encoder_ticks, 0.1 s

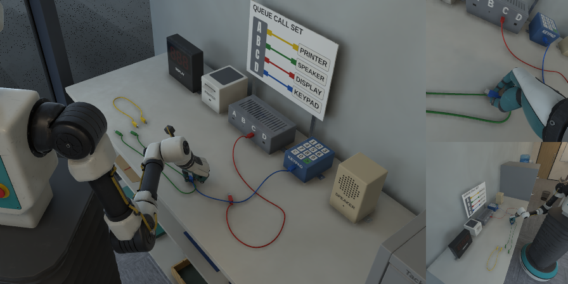R joints -6 15 103 -4 -74 68, 396 -343 17, 9 27 -96, 52 -83 -19, 4, tips 15 32 125, 16 59 125, 7 44 67, -10 40 59, -21 41 54. Torso joints 407. Base. Camera -674 -564 1119, 75 10 -65, 14 -99 0
1980,2214,3219,2003,1207,2822,4,15,32,125,16,59,125,7,44,67,-10,40,59,-21,41,54,407,0,0,2048

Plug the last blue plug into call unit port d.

1981,2223,3246,2010,1177,2828,0,17,51,119,19,42,119,7,44,64,-10,41,57,-21,42,52,407,0,0,2048
